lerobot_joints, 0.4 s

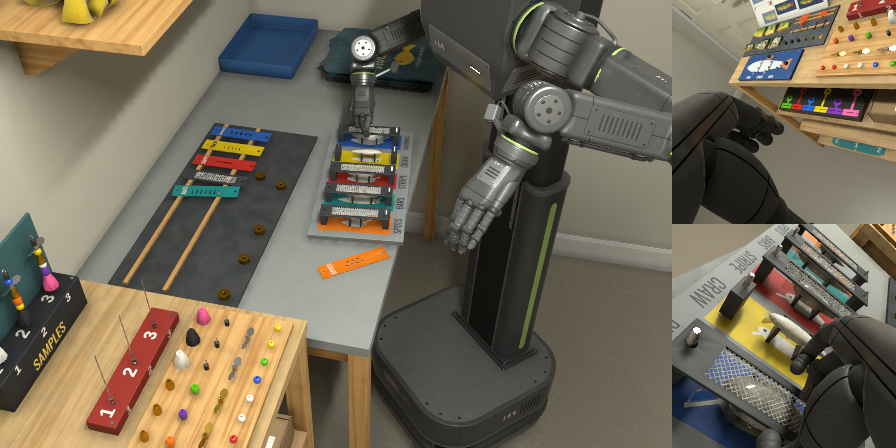R joints -57 17 31 118 77 -67 -82, 127 -319 866, -7 6 -100, 63 78 0, 30, tips 13 10 91, 13 69 92, 5 37 60, -9 35 52, -18 33 48. L joints 117 104 -102 136 -109 77 -137, 380 390 1207, 0 0 -100, -99 -17 0, 81, tips 13 10 103, 18 -89 104, 3 -90 105, -11 -90 102, -24 -88 86. Torso joints 874. Base. Camera 958 1016 1963, -35 -65 -67, -87 49 -2
{"right_j1.pos": -57.5, "right_j2.pos": 17.0, "right_j3.pos": 30.7, "right_j4.pos": 117.9, "right_j5.pos": 77.1, "right_j6.pos": -66.7, "right_j7.pos": -82.5, "right_grip.pos": 37, "right_thumb_x.pos": 12.5, "right_thumb_y.pos": 10.0, "right_thumb_z.pos": 91.1, "right_index_x.pos": 12.8, "right_index_y.pos": 68.7, "right_index_z.pos": 91.5, "right_middle_x.pos": 5.1, "right_middle_y.pos": 36.9, "right_middle_z.pos": 59.8, "right_ring_x.pos": -8.7, "right_ring_y.pos": 34.6, "right_ring_z.pos": 52.4, "right_little_x.pos": -18.2, "right_little_y.pos": 33.1, "right_little_z.pos": 47.7, "left_j1.pos": 116.8, "left_j2.pos": 104.0, "left_j3.pos": -101.8, "left_j4.pos": 135.9, "left_j5.pos": -109.1, "left_j6.pos": 77.1, "left_j7.pos": -137.2, "left_grip.pos": 100, "left_thumb_x.pos": 12.7, "left_thumb_y.pos": 10.4, "left_thumb_z.pos": 103.3, "left_index_x.pos": 17.7, "left_index_y.pos": -89.0, "left_index_z.pos": 104.3, "left_middle_x.pos": 3.3, "left_middle_y.pos": -89.5, "left_middle_z.pos": 105.2, "left_ring_x.pos": -10.5, "left_ring_y.pos": -90.1, "left_ring_z.pos": 102.1, "left_little_x.pos": -23.7, "left_little_y.pos": -87.9, "left_little_z.pos": 85.7, "t1.pos": 874.2, "forward.pos": 0.0, "left.pos": 0.0, "turn_left.pos": 0.0}

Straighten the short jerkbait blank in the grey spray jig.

{"right_j1.pos": -60.4, "right_j2.pos": 16.6, "right_j3.pos": 33.4, "right_j4.pos": 125.3, "right_j5.pos": 80.5, "right_j6.pos": -68.0, "right_j7.pos": -81.1, "right_grip.pos": 23, "right_thumb_x.pos": 13.6, "right_thumb_y.pos": 16.5, "right_thumb_z.pos": 90.9, "right_index_x.pos": 13.6, "right_index_y.pos": 59.5, "right_index_z.pos": 91.6, "right_middle_x.pos": 5.1, "right_middle_y.pos": 36.4, "right_middle_z.pos": 62.5, "right_ring_x.pos": -8.7, "right_ring_y.pos": 33.8, "right_ring_z.pos": 55.1, "right_little_x.pos": -17.6, "right_little_y.pos": 32.8, "right_little_z.pos": 49.8, "left_j1.pos": 116.8, "left_j2.pos": 104.0, "left_j3.pos": -101.8, "left_j4.pos": 135.9, "left_j5.pos": -109.1, "left_j6.pos": 77.0, "left_j7.pos": -137.2, "left_grip.pos": 100, "left_thumb_x.pos": 12.7, "left_thumb_y.pos": 10.4, "left_thumb_z.pos": 103.3, "left_index_x.pos": 17.7, "left_index_y.pos": -89.0, "left_index_z.pos": 104.3, "left_middle_x.pos": 3.3, "left_middle_y.pos": -89.5, "left_middle_z.pos": 105.2, "left_ring_x.pos": -10.5, "left_ring_y.pos": -90.1, "left_ring_z.pos": 102.1, "left_little_x.pos": -23.7, "left_little_y.pos": -87.9, "left_little_z.pos": 85.7, "t1.pos": 874.2, "forward.pos": 0.1, "left.pos": 0.3, "turn_left.pos": 0.0}
